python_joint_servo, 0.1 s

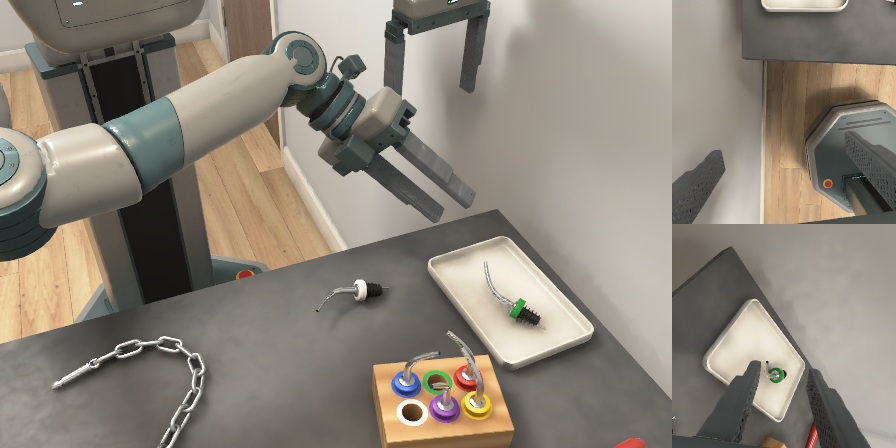R joints 70 5 -91 108 -155 68 -8, 574 234 132, 55 55 -63, 63 23 74, 49. L joints 129 -18 138 141 -92 -42 -105, 386 351 161, 0 0 -100, 0 -100 0, 128. Torso joints 716. Camera 1061 -233 663, -65 40 -65, 53 85 -1
right.servo_j([1.224, 0.087, -1.581, 1.893, -2.699, 1.193, -0.141])
right.gripper.move(0.049)
left.servo_j([2.248, -0.322, 2.416, 2.453, -1.613, -0.729, -1.828])
left.gripper.move(0.128)
torso.move(0.716)

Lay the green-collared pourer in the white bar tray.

right.servo_j([1.276, 0.124, -1.544, 2.035, -2.643, 1.298, -0.110])
right.gripper.move(0.050)
left.servo_j([2.249, -0.323, 2.416, 2.453, -1.613, -0.729, -1.828])
